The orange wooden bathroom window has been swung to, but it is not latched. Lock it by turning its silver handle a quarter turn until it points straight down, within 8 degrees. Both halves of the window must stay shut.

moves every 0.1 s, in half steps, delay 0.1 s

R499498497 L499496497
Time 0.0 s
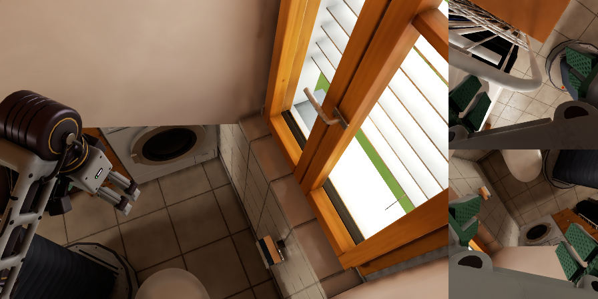C562 R441645308500600500408500540112e399636230 L248754452500600500592500461112e179710380

R508500503500498496500e510502506
R524504510500496488494e525510509
R544512523501492479500e548524514
R565520536502488471495e550524518 L501498498
R578526545501484465500
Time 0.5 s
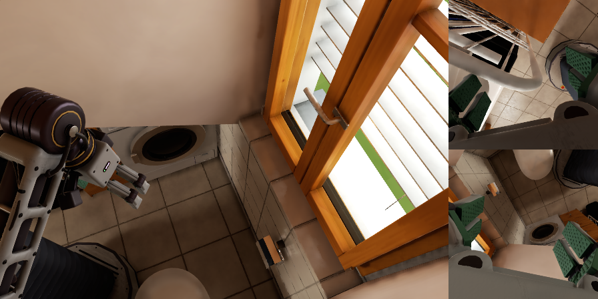C562 R447647312511599500407510536104e404638231 L248754452500600500592500461112e179710381

R583524548501484461495
R581524548501486461500
R581524548501486461496
R582526549503484462500e524512518
R584528551503484462495e532520517
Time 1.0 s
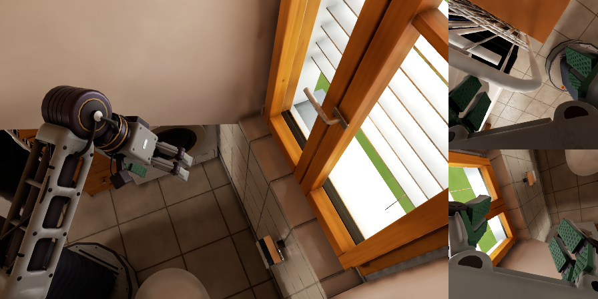C562 R469654325543590503412541523094e410641236 L248754452500600500592500461112e179710381

R586528552502486459500e534522517
R586526552502486459495
R584524551501486461500
R582526549501484461496
R580524550501484461500
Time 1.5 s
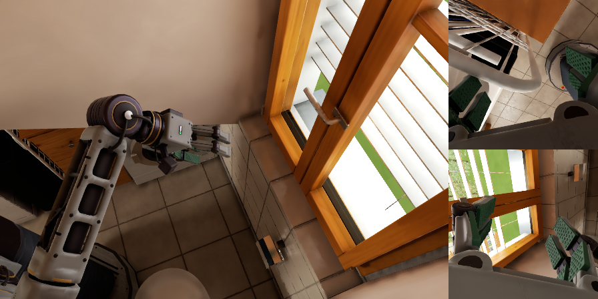C562 R494663341572569512430571512081e419646241 L249754452500600500592500461112e179710381

R579522547503486462495
R579520547501486461500
R578520545501484461496
R577518543501484461500e517508532
R574514540502486459496
